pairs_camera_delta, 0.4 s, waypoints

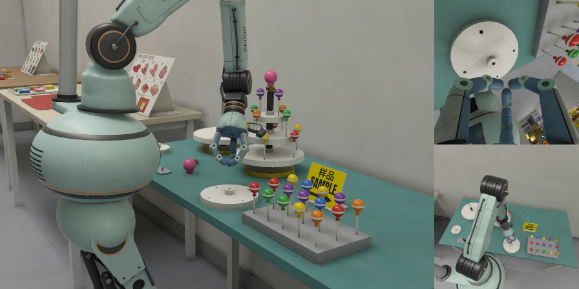R 32 55 1415, -11 94 -33, -16 -35 -93, 9, tips 0 -14 133, 10 6 136, -11 6 136. Base. Camera 499, 0 -97 -24

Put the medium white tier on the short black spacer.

grip=+24 index index_x=+16 index_y=+9 index_z=+10 middle middle_x=-16 middle_y=+9 middle_z=+10
